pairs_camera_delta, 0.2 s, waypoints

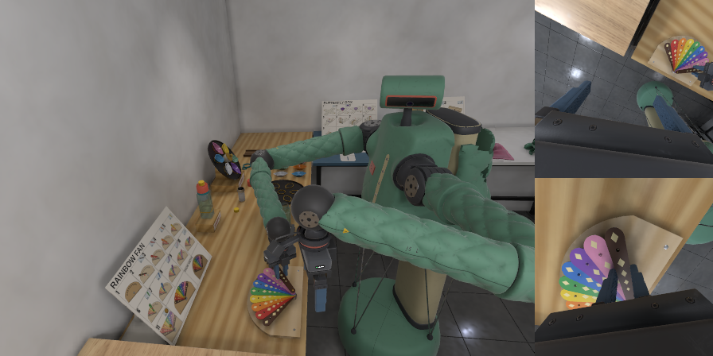R 53 361 1179, 7 88 47, 89 -26 36, 24. L 105 240 706, 7 88 47, -9 -47 88, 110. Base. Camera 934, -7 -88 -47

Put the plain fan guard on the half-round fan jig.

R: position x=+0 y=+1 z=+0 rotation rx=+0.4 ry=+0.0 rz=+0.2 grip=-4 | L: position x=+0 y=+1 z=+0 rotation rx=+0.0 ry=+0.0 rz=+0.0 | base forward=+0 left=+0 turn_left=+0.1
